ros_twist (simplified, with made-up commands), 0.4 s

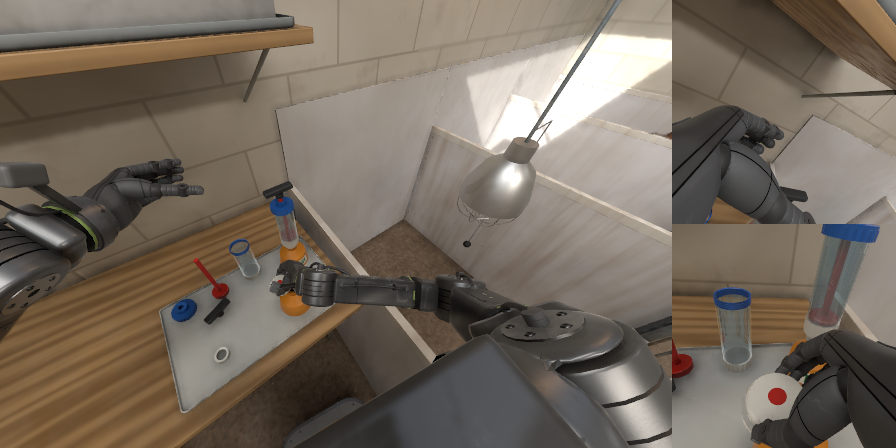R 467 -20 1007, 16 52 -84, 95 -30 0, 45, tips 14 10 105, 19 66 105, 4 71 105, -11 65 102, -23 63 92. L 486 60 1367, 30 -92 -25, -95 -32 4, 81, tips 13 10 103, 18 -89 104, 3 -89 105, -11 -90 102, -24 -88 86. Base. Camera 127 -33 1569, 62 -28 -73, -41 -91 0

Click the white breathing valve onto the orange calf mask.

right_twist: {linear: {x: 0.012, y: -0.036, z: -0.012}, angular: {x: 0.00, y: 0.00, z: 0.00}}
right_gripper: {position: 0.031}
right_thumb: {thumb_x: -0.010, thumb_y: -0.030, thumb_z: 0.029}
right_index: {index_x: -0.002, index_y: 0.019, index_z: 0.012}
right_middle: {middle_x: -0.001, middle_y: 0.013, middle_z: 0.007}
right_ring: {ring_x: 0.001, ring_y: 0.005, ring_z: 0.001}
right_little: {little_x: 0.000, little_y: 0.000, little_z: 0.000}
left_twist: {linear: {x: 0.000, y: -0.001, z: 0.000}, angular: {x: 0.00, y: 0.00, z: 0.00}}
left_gripper: {position: 0.081}
left_thumb: {thumb_x: 0.000, thumb_y: 0.000, thumb_z: 0.000}
left_index: {index_x: 0.000, index_y: 0.000, index_z: 0.000}
left_middle: {middle_x: 0.000, middle_y: 0.000, middle_z: 0.000}
left_ring: {ring_x: 0.000, ring_y: 0.000, ring_z: 0.000}
left_little: {little_x: 0.000, little_y: 0.000, little_z: 0.000}
cmd_vel: {linear: {x: 0.000, y: 0.000}, angular: {z: 0.000}}
